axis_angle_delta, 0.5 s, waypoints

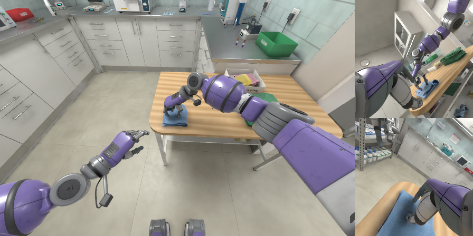R 553 23 839, 0 0 -100, 6 100 0, 21, tips 15 22 124, 16 71 125, 6 44 73, -10 40 65. L 371 128 903, 58 -41 -71, -58 40 -71, 32, tips 15 -15 124, 15 -79 126, 6 -44 74, -10 -40 66. Base. Head 0 52. Camera 161 0 1310, 62 0 -78, 0 -100 0

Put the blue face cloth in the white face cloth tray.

right position: 0.0 0.0 -1.0; rotation: -0.44 -0.48 -0.76 0.1; gripper: 2.4; thumb: 0.1 -0.3 0.0; index: 0.0 0.2 0.0; middle: 0.0 0.0 0.1; ring: 0.0 0.0 0.1
left position: 0.0 0.0 0.0; gripper: 3.2; thumb: 0.0 0.0 0.0; index: 0.0 0.0 0.0; middle: 0.0 0.1 -0.1; ring: 0.0 0.0 -0.1
base: 0.0 0.0 0.0
